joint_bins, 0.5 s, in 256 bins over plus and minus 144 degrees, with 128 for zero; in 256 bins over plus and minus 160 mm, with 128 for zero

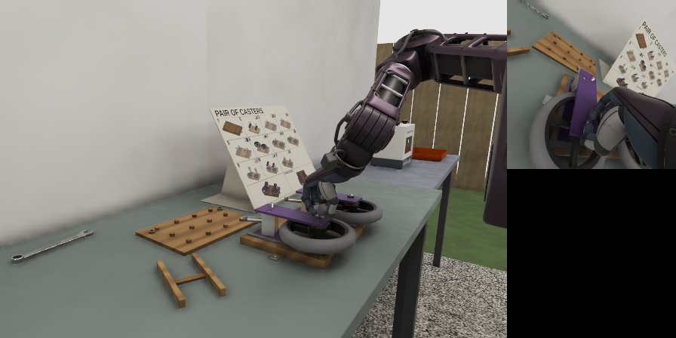R joints 104 26 -125 133 46 -81 127, 417 -60 77, 0 0 -100, 99 -17 0, 3, tips 15 27 90, 15 48 92, 6 37 53, -9 35 47, -18 35 42. Torso joints 642. Base. Camera 18 457 307, 73 -65 -21, -66 -75 1

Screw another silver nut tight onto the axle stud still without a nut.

129 128 126 128 127 130 127 31 126 119 130 126 139 131 128 128 128 128 128 128 128 128 128 128 128 128 128
